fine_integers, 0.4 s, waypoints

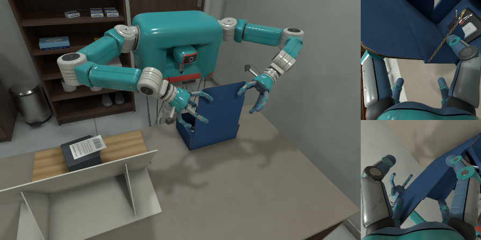R 523 -111 1037, 23 77 -59, -97 14 -20, 110, tips 0 -61 123, 61 0 123, 0 62 123, -61 0 124. L 524 93 1036, 22 -77 -60, -97 -12 -20, 110, tips 0 62 123, 62 0 124, 0 -62 123, -61 0 123. Base. Camera 1061 -435 1531, -69 32 -65, 38 92 6
52349,-11104,103708,-15692,16338,5626,10988,0,-6144,12343,6120,0,12346,0,6184,12288,-6109,0,12360,52407,9277,103610,17640,-17215,10703,11025,0,6199,12328,6162,0,12358,0,-6166,12301,-6119,0,12345,0,0,0

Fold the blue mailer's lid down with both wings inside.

48713,-10683,102358,-15644,15770,4851,10961,0,-6159,12339,6149,0,12340,0,6143,12372,-6137,0,12355,48733,8969,102313,17413,-17617,11652,11023,0,6193,12335,6197,0,12351,0,-6114,12330,-6154,0,12338,21,-1,3
